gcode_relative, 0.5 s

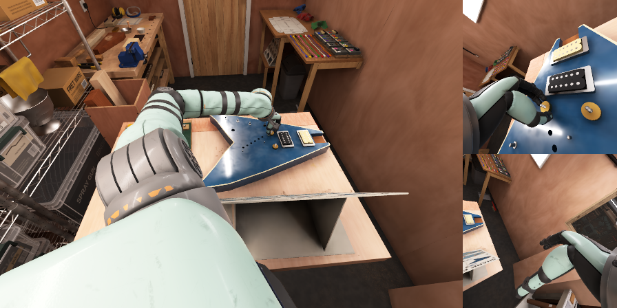R 342 38 573, 0 0 -100, 100 0 0, 81, tips 13 -10 103, 18 89 104, 3 90 105. L 468 508 59, -1 -1 -100, -95 -30 2, 22, tips 13 -22 104, 20 -57 105, 6 -56 106. Base. Head 60 49. Camera 32 71 605, 32 57 -75, 87 -50 0

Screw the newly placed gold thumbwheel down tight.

T1 G91 G1 X-0.4 Y0.0 Z0.1
T2 G91 G1 X0.5 Y1.1 Z0.1 A0.2 B0.2 C54.4 S22.2
T2 M100 (middle) 0.1 -1.6 0.0
